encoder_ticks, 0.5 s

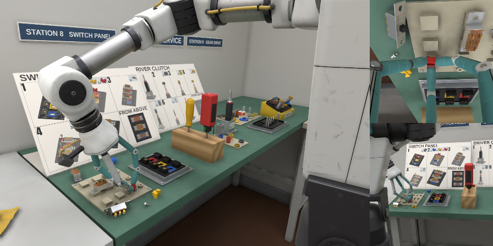R joints 93 9 -119 84 -88 88 -66, 453 -57 31, -8 -45 -89, 77 -59 23, 12, tips 0 -14 199, 11 7 199, -8 5 199. Torso joints 375. Camera 32 340 377, 52 -80 -30, -83 -55 4
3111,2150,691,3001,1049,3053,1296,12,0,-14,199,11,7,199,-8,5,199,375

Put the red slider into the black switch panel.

3127,2158,699,3016,1058,3063,1297,9,0,-13,199,10,4,199,-8,4,198,375
